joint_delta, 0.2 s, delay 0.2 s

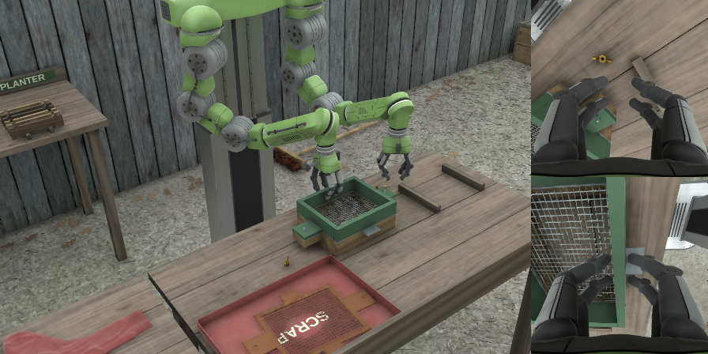R joints -35 -17 61 68 125 140 -19, 412 30 90, 5 1 -100, -100 1 -5, 23, tips 19 -20 146, 18 19 146, -18 20 146, -18 -19 146. L joints 11 -13 55 72 117 151 -20, 468 277 94, 0 0 -100, 59 81 0, 32, tips 18 24 146, 18 -24 146, -18 -24 147, -18 24 147. Torso joints 753. Base. Camera 1670 -1000 1150, -72 45 -52, 56 83 -5

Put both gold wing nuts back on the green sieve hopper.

R531491558486435586374503t500498500i500501501m500501501r500497500 L500466450586494505924487t500496501i500503501m500502500r500498500 T504 B500500500
